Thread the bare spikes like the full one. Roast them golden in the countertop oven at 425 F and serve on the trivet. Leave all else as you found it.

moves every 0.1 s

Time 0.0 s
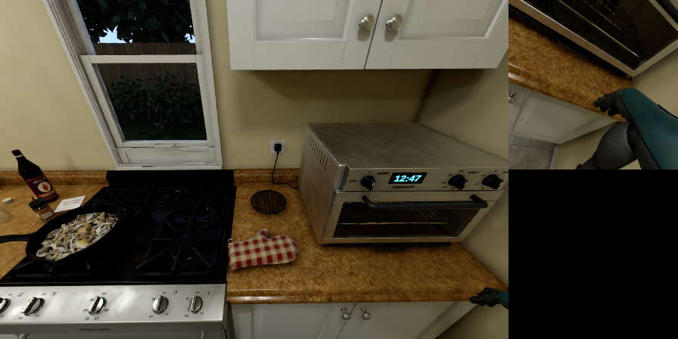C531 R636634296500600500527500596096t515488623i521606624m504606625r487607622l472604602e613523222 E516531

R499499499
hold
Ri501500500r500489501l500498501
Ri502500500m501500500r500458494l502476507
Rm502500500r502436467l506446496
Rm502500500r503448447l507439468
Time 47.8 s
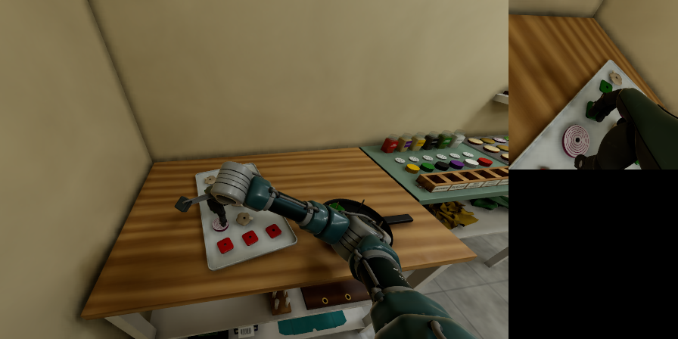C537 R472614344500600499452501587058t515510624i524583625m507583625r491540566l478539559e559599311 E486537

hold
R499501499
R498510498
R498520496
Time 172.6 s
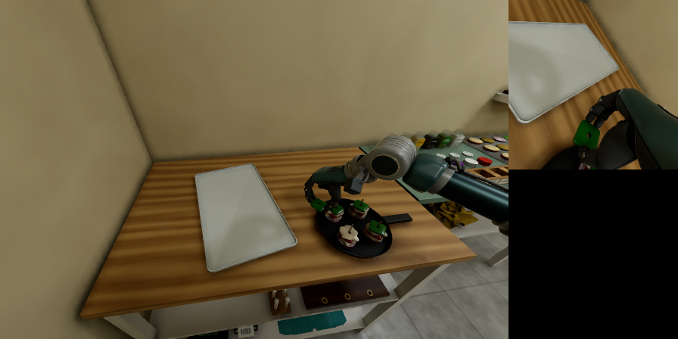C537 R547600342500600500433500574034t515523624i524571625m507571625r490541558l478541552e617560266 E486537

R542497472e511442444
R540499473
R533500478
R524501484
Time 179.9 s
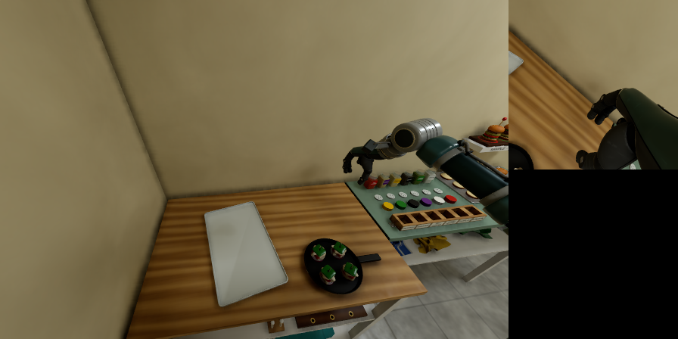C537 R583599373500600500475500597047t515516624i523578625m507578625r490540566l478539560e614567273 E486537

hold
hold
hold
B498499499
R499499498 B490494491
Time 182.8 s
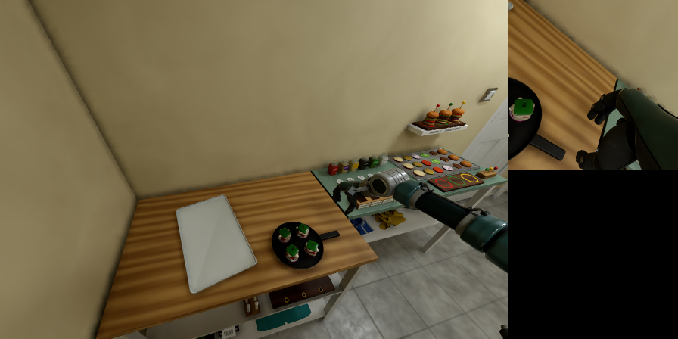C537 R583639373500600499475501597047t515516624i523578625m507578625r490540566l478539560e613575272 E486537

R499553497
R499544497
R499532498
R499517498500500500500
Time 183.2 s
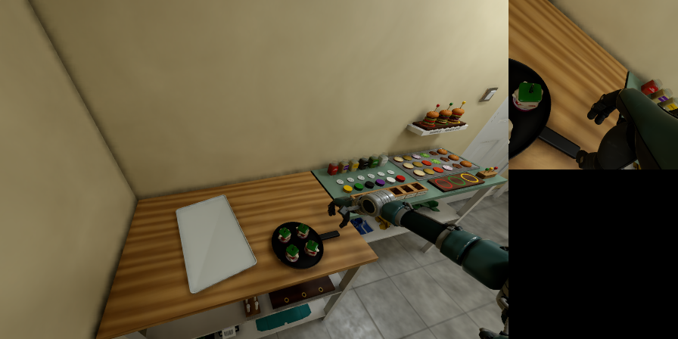C537 R583656372500600499475501597047t515516624i523578625m507578625r490540566l478539560e610583274 E486537

R499505499
R499499499
hold
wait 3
R498498498
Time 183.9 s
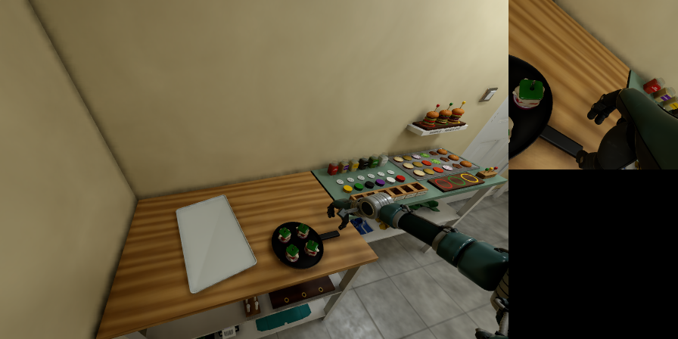C537 R583659373500600499475501597047t515516624i523578625m507578625r490540566l478539560e609584274 E486537

hold
hold
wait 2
Re498507499
Re497512496
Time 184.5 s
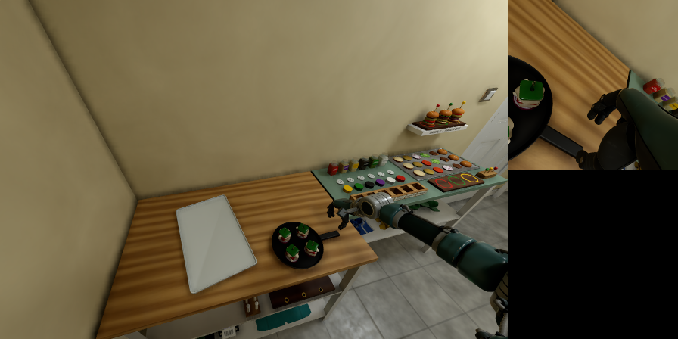C537 R583659373500600499475501597047t515516624i523578625m507578625r490540566l478539560e609585274 E486537

Re496516495
Re496516494
Re495518495
hold
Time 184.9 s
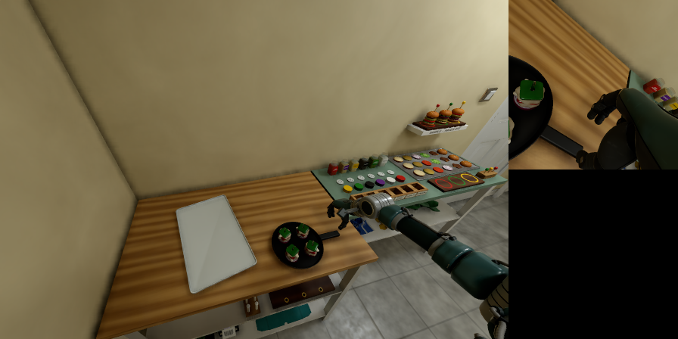C537 R583659373500600499475501597047t515516624i523578625m507578625r490540566l478539560e608591272 E486537

hold
R499499499
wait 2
R499501498t500501500
R500510499t500505500i500495500m499495500
R501522499
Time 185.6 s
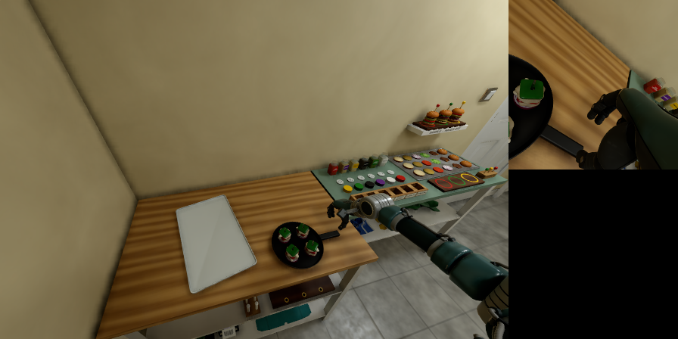C537 R583661373500600500475501597045t515517625i523577625m507577625r490540566l478539560e607593272 E486537

R501534500
R501539500501499500500t500504499i500499500m500499500
R501535499t499501500i500499500m500499500
R501528499t500503500i500499500m500499500
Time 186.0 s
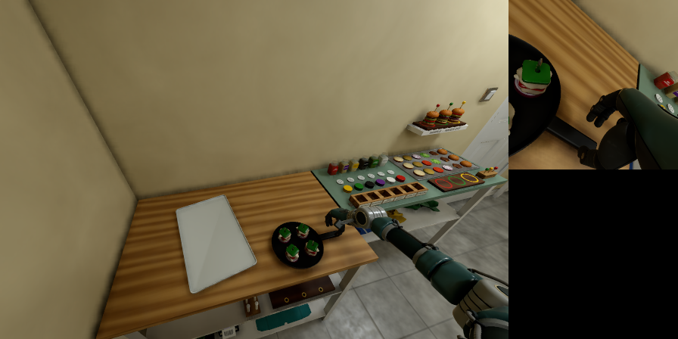C537 R584675373500600500474500597036t515522624i523573625m506573625r490540566l478539560e602601273 E486537

R500522499t500499500
R499518498
R499509499
R499502499
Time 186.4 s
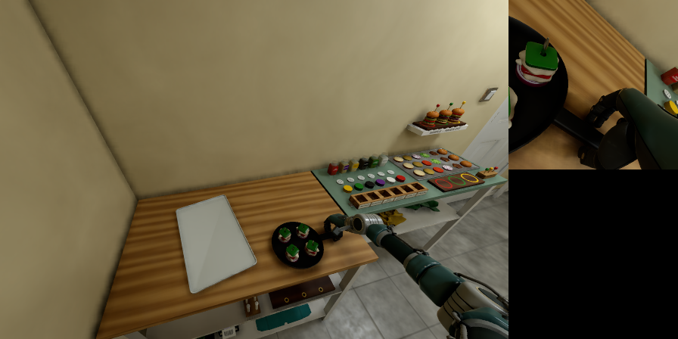C537 R584683373500600500474500597036t515521624i523572625m506572625r490540566l478539560e599605274 E486537

hold
hold
R499499498t500504500i500496500m500496500
hold
Rt500504500i500496500m500496500
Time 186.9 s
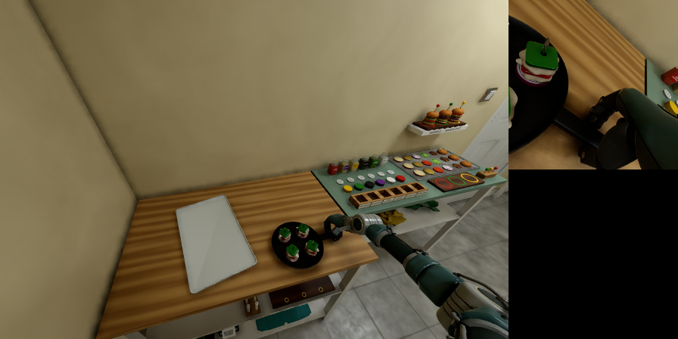C537 R584683373500600500474500597031t515524624i523569625m506569625r490540566l478539560e599605274 E486537

Rt500504500i500496500m500496500
Rt500499500i500496500m500496500
Ri500496500m500496500
Ri500496500m500496500
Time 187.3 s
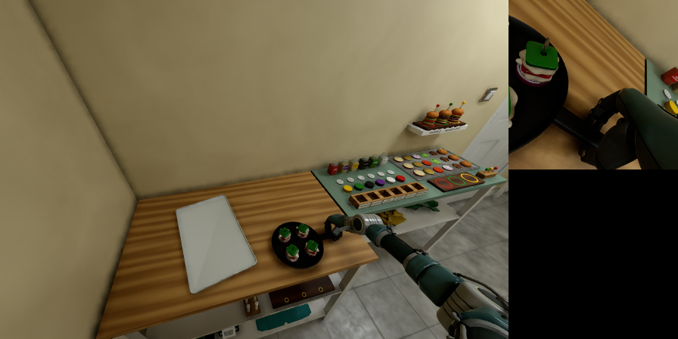C537 R584683373500600500474500597026t515524624i523565625m506565625r490540566l478539560e599605274 E486537

Ri500496500m500496500
Ri500495500m500495500
Rt500507499i500497499m500498499
Rt501521495i499491497m500492496r500501498l501501498
Rt503533489i498486494m500486493r500500497
Rt504535486i497483493m499484492l501501497
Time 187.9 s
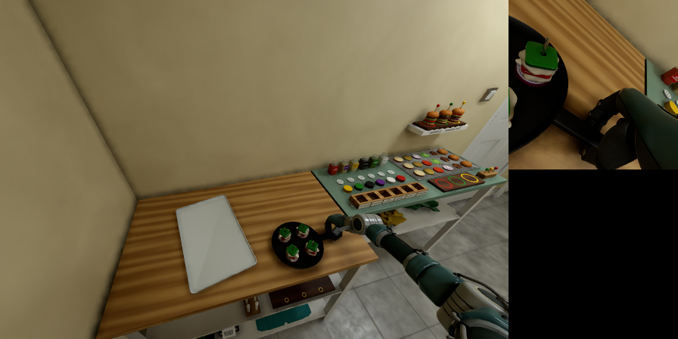C537 R584683373500600500474500597021t515526624i524562625m506562625r490541564l479539558e599605274 E486537

Rt504535486i497481493m499482492r500500497
Rr500500497l501500498
Rl500500498
Rm498482491r500500497l500500498
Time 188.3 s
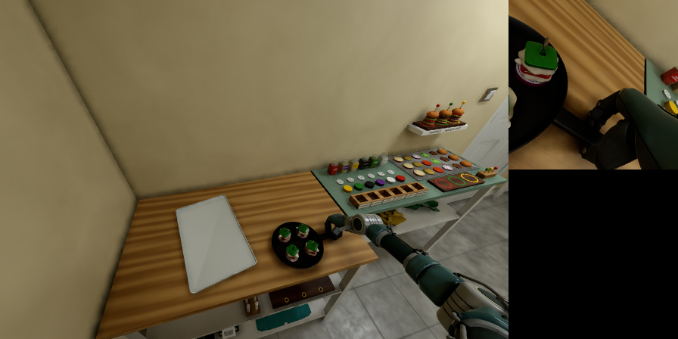C537 R584683373500600500474500597020t516526624i524561625m507561625r490540560l479540555e599605274 E486537

hold
Rr500501497l500501498
hold
R500499493500503500500
R502499483500509500500r500501498l500501498
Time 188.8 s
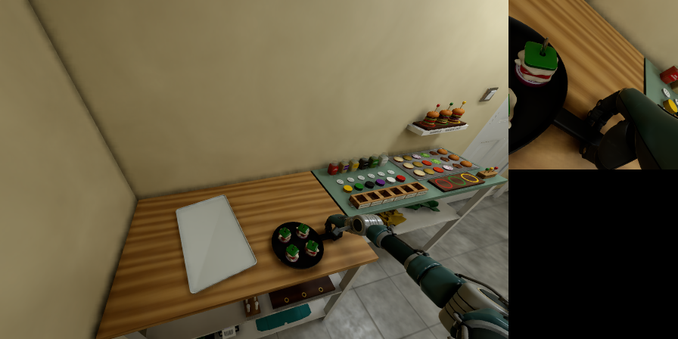C537 R584683372500600500477500597020t515527624i524561626m506561625r490541558l478541553e599605273 E486537

R503500473500514500500
R503500468500517500500
R502500468500518500500r499501499
R500500469500518500500
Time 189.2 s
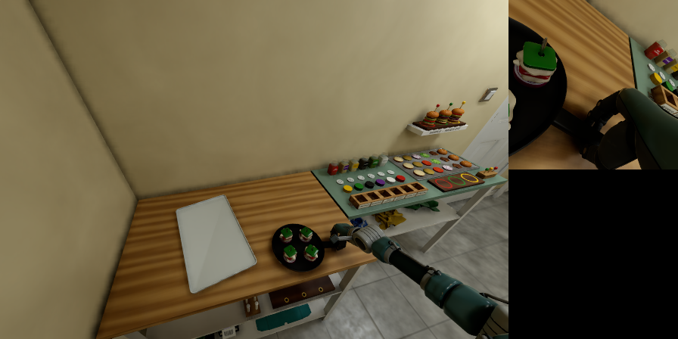C537 R585683362500600501497499600020t515527624i524561625m507561625r490542556l478542551e605603263 E486537

R498500469500518500500
R496499469499518500500
R494499469499518500500
R493499470500518500500
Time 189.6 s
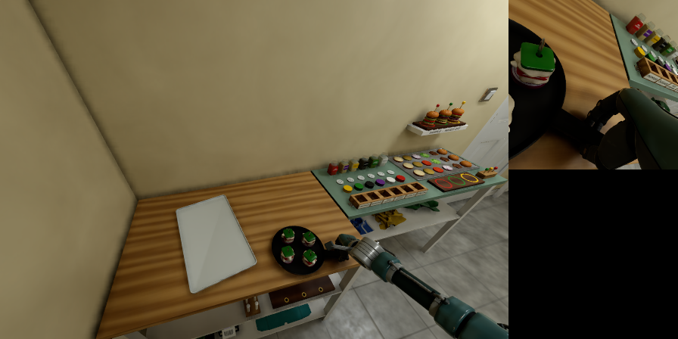C537 R584683350500600500522500598020t515526624i524561625m507561625r490542556l478542551e606606252 E486537

R491499471500518500500
R489499471500518500500
R487499472500518500500t506535485r500501500
R486499472500517500500
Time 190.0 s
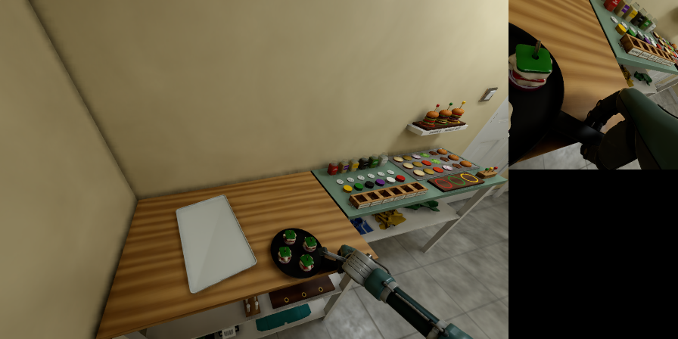C537 R580683337499600501548500588020t513527624i524561625m507562625r490543556l478542551e602612242 E486537

R485499473499517500500
R483499474499518500500
R482498475500518499500t508535485
R480498476500517499500
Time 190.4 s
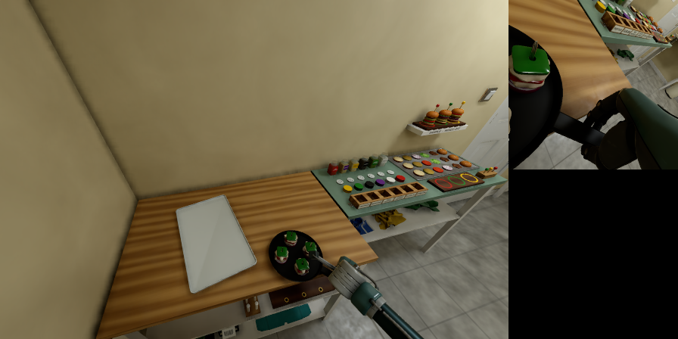C537 R574683327500600501568499573020t513527624i524560625m507562625r490543556l478542551e595620235 E486537

R479498477500517500500
R478498479500518500500
R477498480500518500500t510536485e476517495
R477498480499518500500
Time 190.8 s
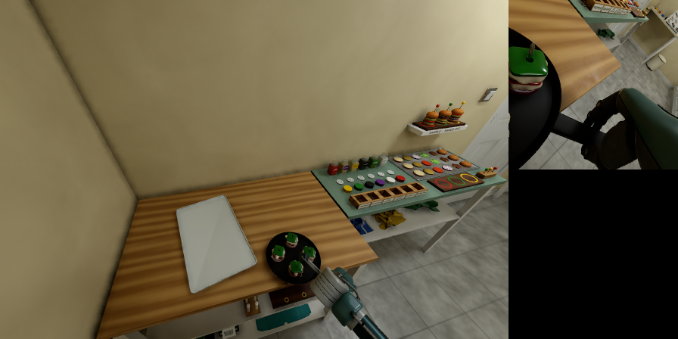C537 R565684319500600501584500554020t512527624i524560625m507562626r490543556l478542551e585628231 E486537

R480498480499516500500
R485498479500513500500
R491498483500509500500t512536485m498480490
hold
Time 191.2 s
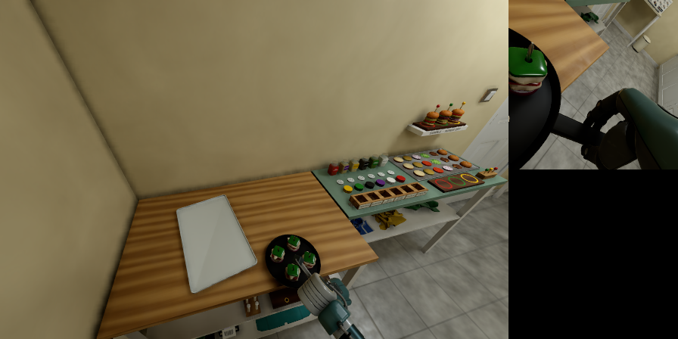C537 R560684312500600501591500541020t512526624i524560625m507562626r490543556l478542551e578632228 E486537

R500498497
hold
hold
Rt507520495i498491497m500490496
Rt501500500i500499500m500499500
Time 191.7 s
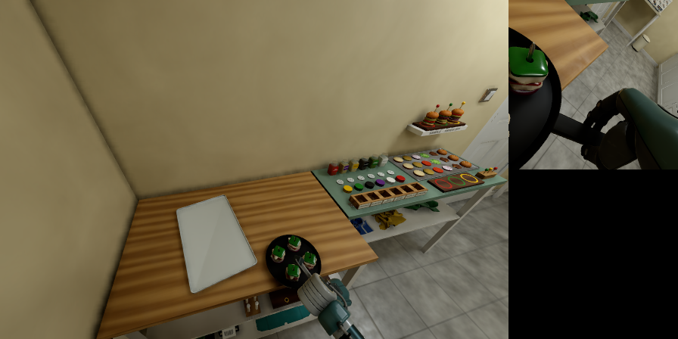C537 R560684312500600500591500541021t512525624i524560625m506562626r490543556l478542551e578632228 E486537

Rt500499500i500501500m500501500
Rt500499500i500502500m500502500
Rt500500499i500503500m500502500
R499499499t501499500i500503500m500503500
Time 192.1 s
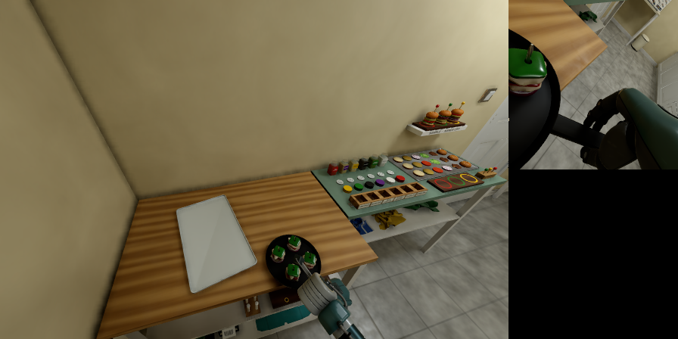C537 R560683312500600500592500540026t512523624i524562625m506565626r490543556l478542551e577632228 E486537

Rt502494500i500510500m500508500r500498503l501498502
Rt503493500i500511500m500509499r500497504l501497503
Rt502497500r500498507l500499504
Rl500499503
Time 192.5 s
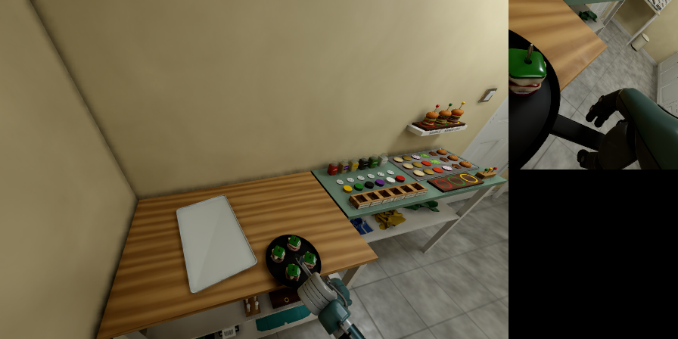C537 R560683312500600500592500540041t514518624i524573625m506574625r490540561l478539555e577632228 E486537

Ri499502500m501501500r500499503
Rr500500502l501500502
Rt500501500r500500502l501500502
Rr500500502
R503500492499499502500r500500502l500500502
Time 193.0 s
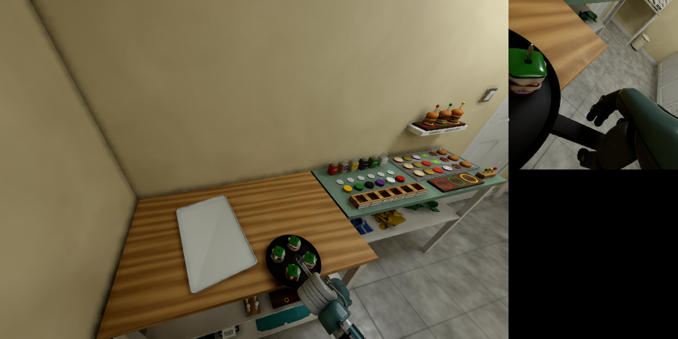C537 R560683312499600500592500540041t515519624i523575625m507574625r490540565l479539558e577632228 E486537

R511499480497497506500
R518498468495495510500l500500502e528475469
R521497462494495514500e532467464
R516497467493495516500
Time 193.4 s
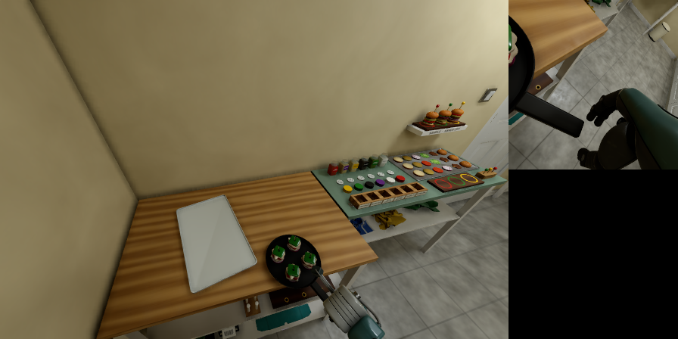C537 R567683299484598492587518545041t515519624i523575625m507574625r490540566l478539560e586624217 E486537

R507498480492497518500
R499500491492498518500
R496501496491499518500
R496501496491499518500
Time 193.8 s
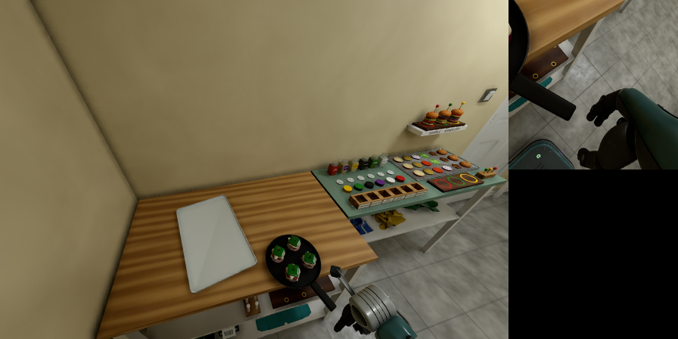C537 R566682294460590480578544544041t515519624i523575625m507574625r490540566l478539560e592618213 E486537

R496501496491499518500
R496502495492499518500
R495502495492499518500
R495502495492499519500
